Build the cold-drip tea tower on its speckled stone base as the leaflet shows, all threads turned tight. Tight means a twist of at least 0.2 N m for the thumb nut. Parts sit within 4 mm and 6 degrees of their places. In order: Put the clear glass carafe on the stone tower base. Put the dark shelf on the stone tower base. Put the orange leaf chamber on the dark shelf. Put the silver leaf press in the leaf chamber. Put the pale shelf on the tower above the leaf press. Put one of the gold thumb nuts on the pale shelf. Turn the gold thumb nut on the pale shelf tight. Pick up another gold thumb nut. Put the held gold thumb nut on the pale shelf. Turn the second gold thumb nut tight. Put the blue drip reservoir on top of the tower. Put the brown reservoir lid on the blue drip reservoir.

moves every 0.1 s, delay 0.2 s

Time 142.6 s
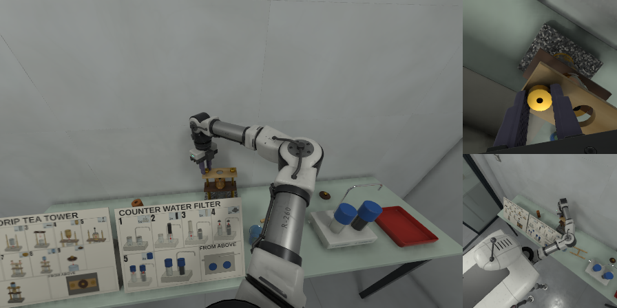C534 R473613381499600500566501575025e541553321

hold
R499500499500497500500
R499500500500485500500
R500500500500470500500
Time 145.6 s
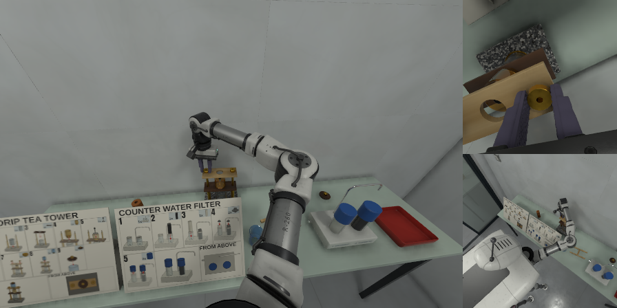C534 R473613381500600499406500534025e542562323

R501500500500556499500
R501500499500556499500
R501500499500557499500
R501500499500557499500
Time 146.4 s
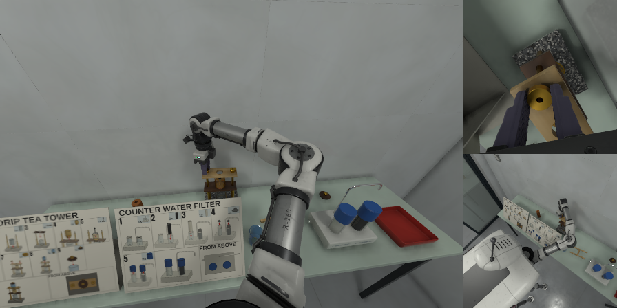C534 R473613381499600500542500591025e542555321

R501500500499508499500
hold
R500500500500497499500
R500500500500484500500
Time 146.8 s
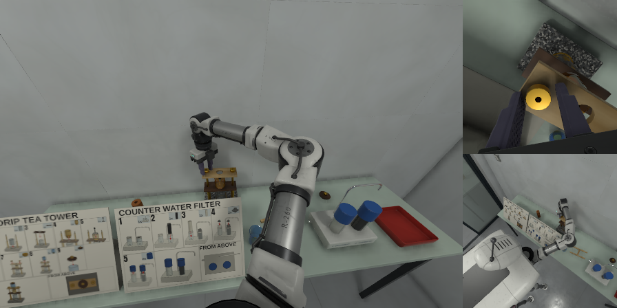C534 R474613381500600499566501575035e541552321

R500500500500470500500
R500500500500457500500
R500500500500448500500
R500500500500444501500
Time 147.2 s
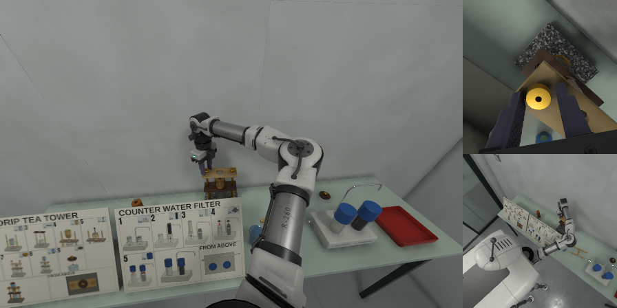C534 R474613381500600500540500592035e541554321

R500500500499443501500
R500500501499443500500
R499501501500443500500
R499501500500444500500
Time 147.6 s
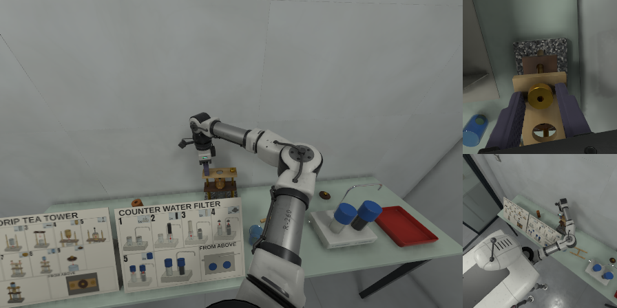C534 R474613381500600499460500592035e542559322

R500500500500444500500
R499500500499443501500
R499500500499445500500
R499500500500452500500
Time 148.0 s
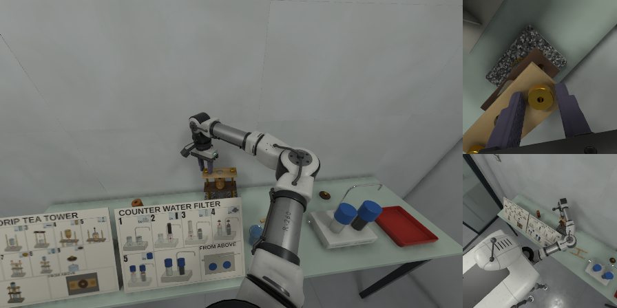C534 R474613381500600500405500531035e542563323

R500500500500461500465
R500500500500477500500
hold
hold
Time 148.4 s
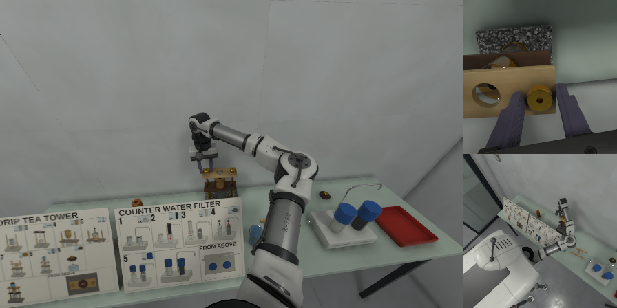C534 R473613381500600500405500468032e542565324

hold
hold
R501500500500515500500
R501500500500532500500
R501500500500545500500
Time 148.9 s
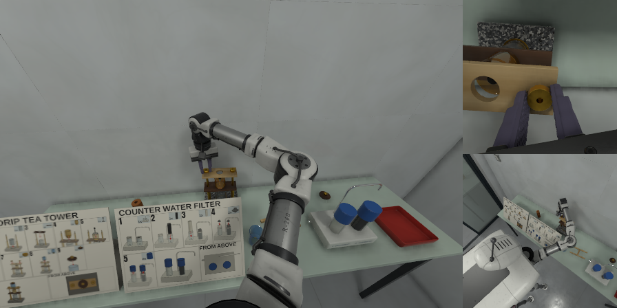C534 R473613381500600500406500467025e542564324

R501500500500552500500
R501500500500556499500
R501500500500557499500
R501500500500557499500
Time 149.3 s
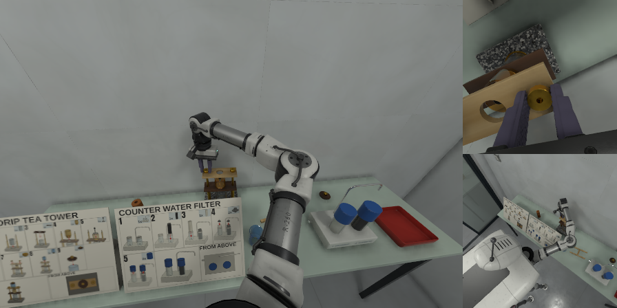C534 R473613381499600499406500534025e542562323

R501500500500556499500
R501500500500556499500
R501500499500557499500
R501500499500557499500
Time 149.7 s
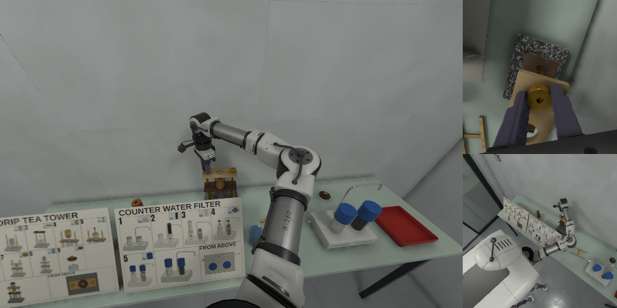C534 R473613381499600500462500593025e542558322

R501500499500555499500
R501500499500549499500
R501500499500539499510
R501500500499522499500
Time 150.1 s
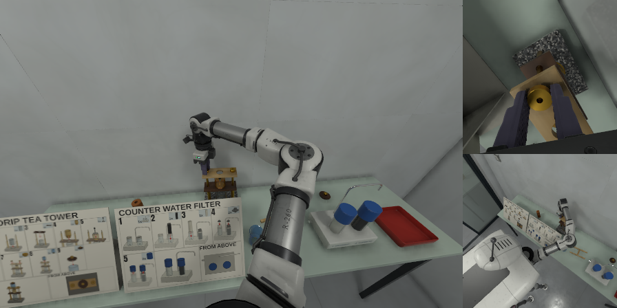C534 R473613381499600500542500591025e541554321

R501500500499508499500
hold
R500500499500497499500
R500500500500484500500
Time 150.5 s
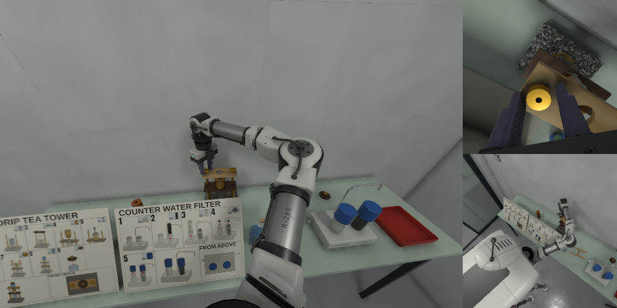C534 R474613381499600499566501575035e541553321

R500500500500470500500
R500500500500457500500
R499500500500448500500
R500500501500444501500
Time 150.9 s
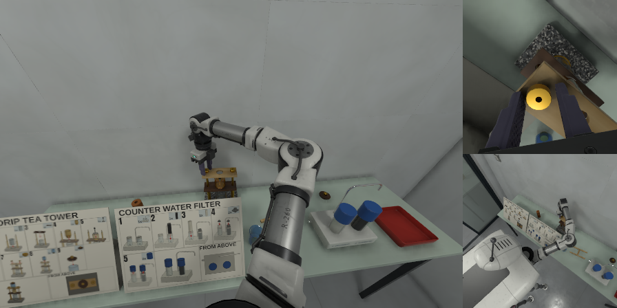C534 R474613381500600500540500592035e541555321

R500500500499443501500
R500500501500443500500
R499500500500443500500
R499500500500443500500
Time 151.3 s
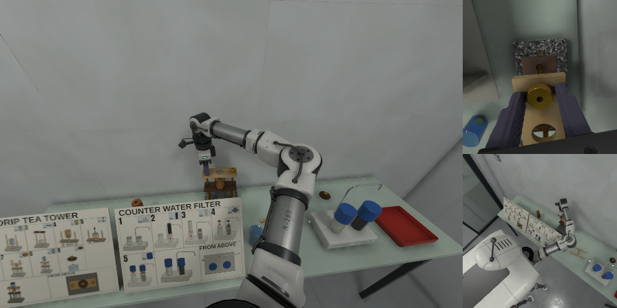C534 R474613381500600500460500592035e542560322

R500500500499444500500
R500500500499444500500
R500500500500445500500
R499501500500451501500
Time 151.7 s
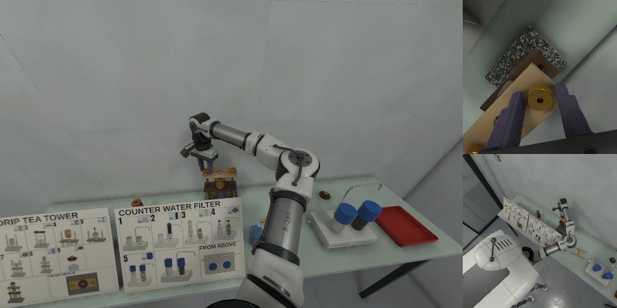C534 R474613381500600499405500532035e542563323

R499500500500461500465
R500500500500478500500
R500500500500492500500
hold
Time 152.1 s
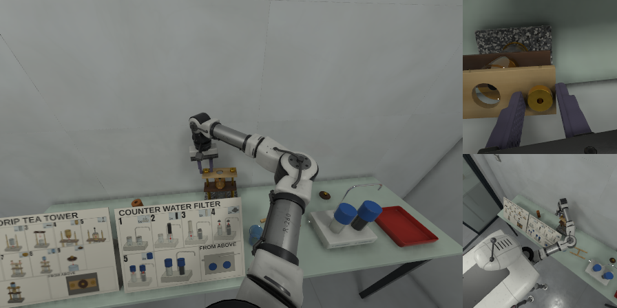C534 R473613381500600500405500468035e542565324

hold
hold
hold
hold
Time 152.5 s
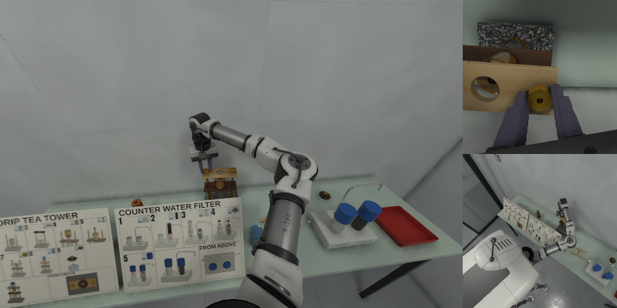C534 R473613381500600500406500465025e542565324

R500500500500515500500
R500500500500532500500
R501500500500545499500
R501500500500552499500
R501500500500556499500
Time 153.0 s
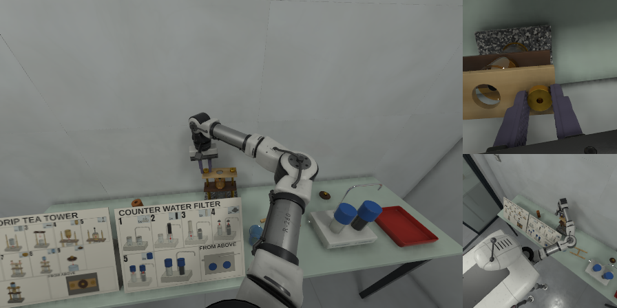C534 R473613381500600500400500495025e542564323

R501500500500557499500
R501500500500557499500
R501500500500556499500
R501500500500556499500
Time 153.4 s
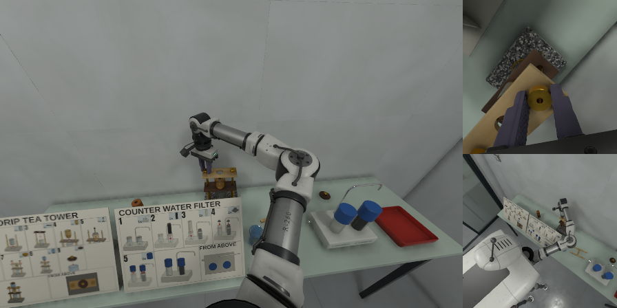C534 R473613381499600500428500570025e542561323

R501500500500557499500
R501500499500557499500
R501500499500555499500
R501500499499548499500
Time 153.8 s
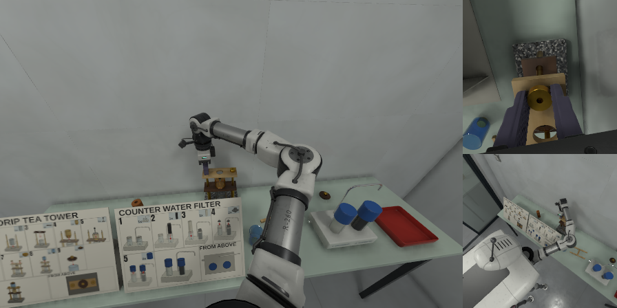C534 R473613381499600500504500600025e542557322

R501500499499539499510
R501500499500523499500
hold
hold
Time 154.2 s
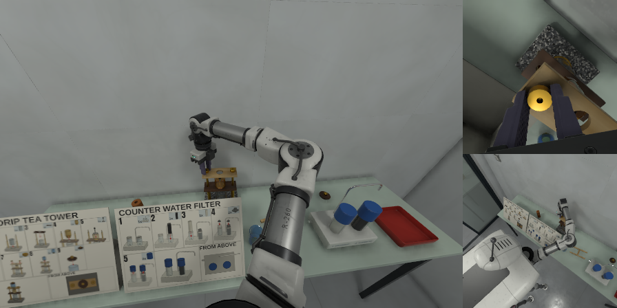C534 R473613381499600500563500577025e541554321

hold
hold
R500500500499497500500
R500500500499485500500
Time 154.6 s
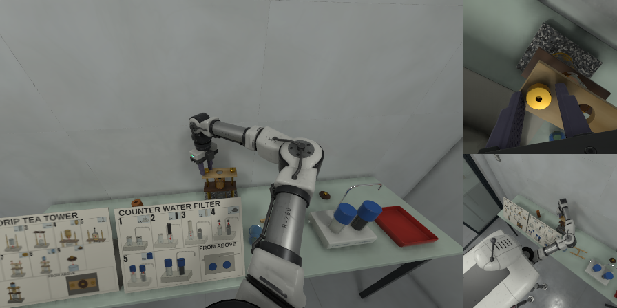C534 R474613381500600500565500576035e541554321

R500500501500470500500
R500500501500456500500
R500500500500448501500
R499500500500445501500
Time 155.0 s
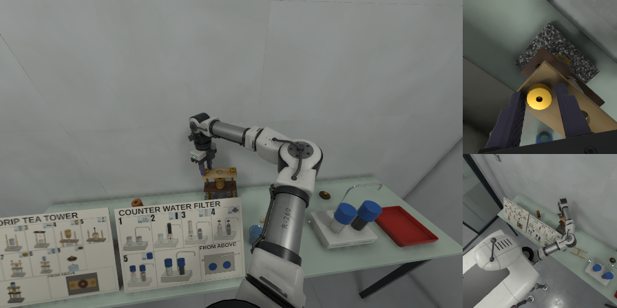C534 R474613381500600500540500592035e541556322

R500500501500444500500
R500500501500443500500
R500500500499443500500
R500500500499443500500
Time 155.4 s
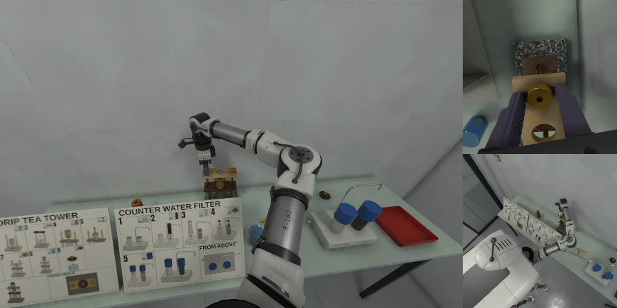C534 R474613381500600500460500592035e542560323

R499501500500443500500
R499500500500444501500
R499500500500445500500
R500500500500452500500
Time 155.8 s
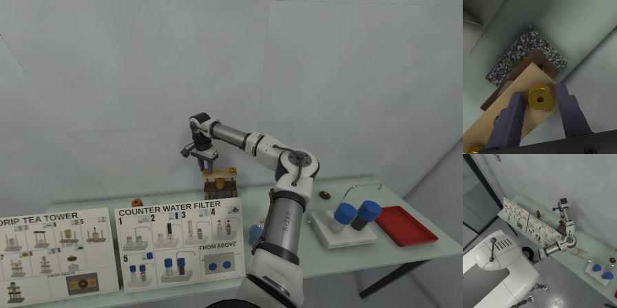C534 R473613381500600500405500531035e542563323

R500500500500461500465
R500500500500477500500
hold
hold
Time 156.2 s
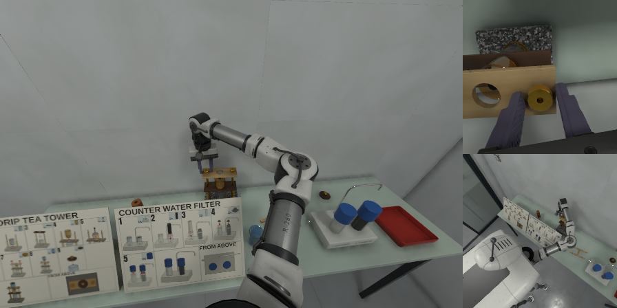C534 R473613381500600500405500468035e542565324

hold
hold
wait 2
R500500500500515500500
R501500500500532500500
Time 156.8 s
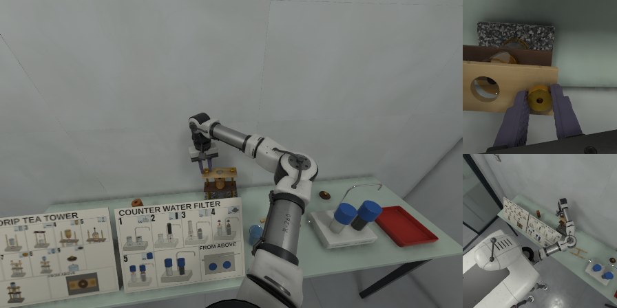C534 R473613381500600500406500465025e542565324

R501500500500545500500
R501500500500552500500
R501500500500556500500
R501500500500557499500
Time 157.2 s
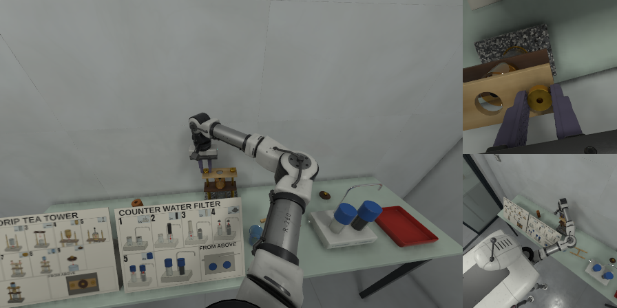C534 R473613381500600500401500515025e542563323

R501500500500556499500
R501500500500556499500
R501500500500557499500
R501500500500557499500
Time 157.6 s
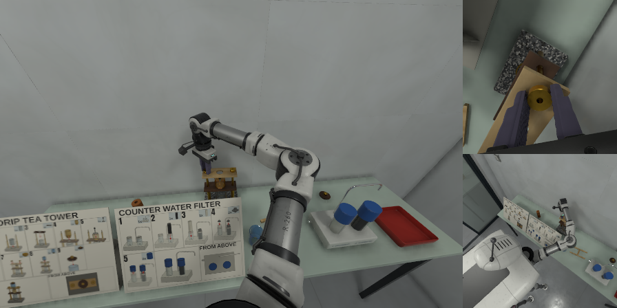C534 R473613381499600500444500583025e542560323

R501500499500557499500
R501500499500555499500
R501500499500548499500
R501500499500539499510
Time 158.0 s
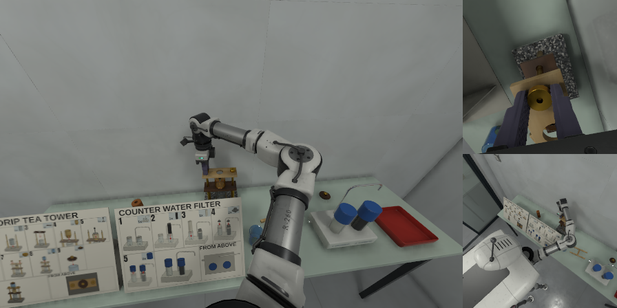C534 R473613381499600500524500597025e542556322

R501500499500523499500
hold
hold
R500500500500497500500
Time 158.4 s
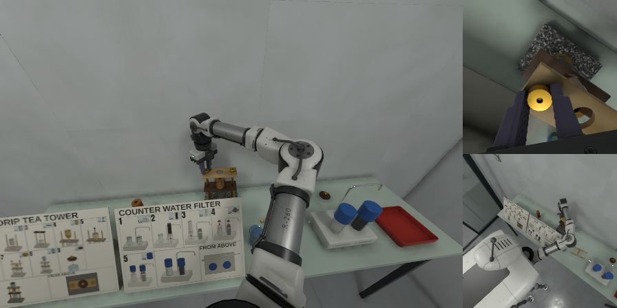C534 R473613381500600500566500576035e541554321

R500500501500485500500
R500500501499470500500
R500500500499456500500
R500500500500448500500
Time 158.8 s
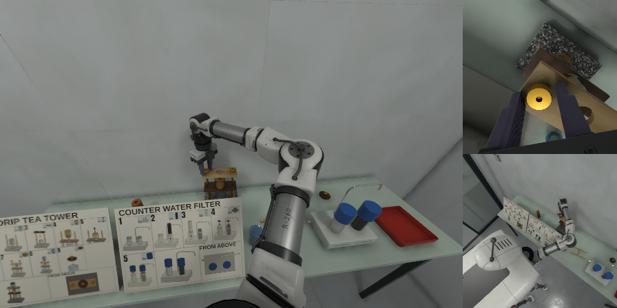C534 R474613381500600500554500584035e541555322

R500500500500444500500
R500500501500443501500
R499501500499443501500
R500500500500444500500
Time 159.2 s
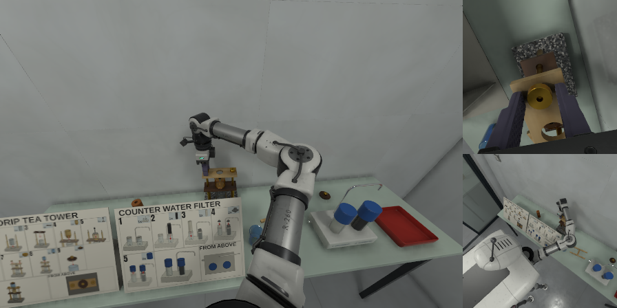C534 R474613381500600500480500598035e542559322

R499500500500444500500
R500500500500443500500
R500500501500443500500
R500500500499445500500
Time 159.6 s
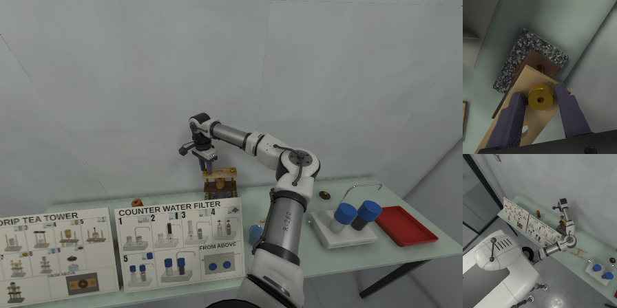C534 R473613381500600500414500551035e542563323

R499500500499452500500
R499500500500461500465
R499500500500477500500
R500500500
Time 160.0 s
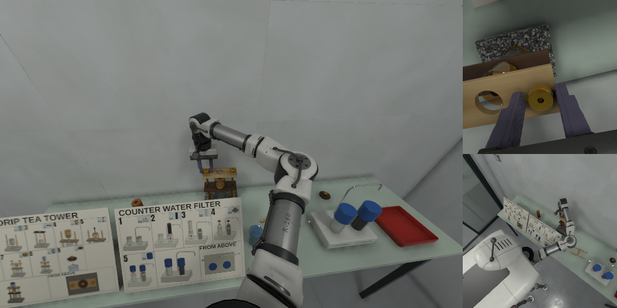C534 R473613381500600500403500478035e542565324

hold
hold
hold
hold
